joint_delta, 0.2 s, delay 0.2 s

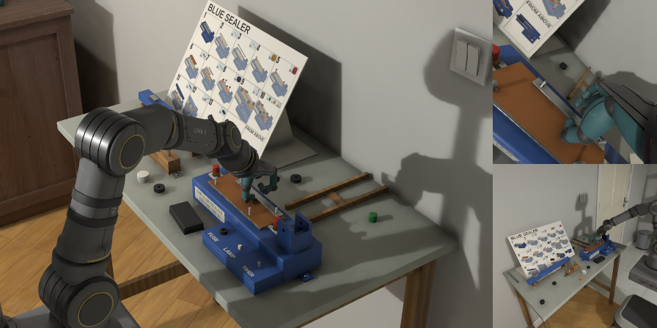R joints -7 13 15 109 -30 24 42, 515 155 63, 0 4 -100, 100 5 0, 13, tips 14 21 90, 14 57 91, 5 36 62. Torso joints 419. Base. Camera -248 -978 1018, 46 71 -54, 84 -54 0

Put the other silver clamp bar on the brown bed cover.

R529460529455579576418499t500500500i500501500m500500499 B500500500
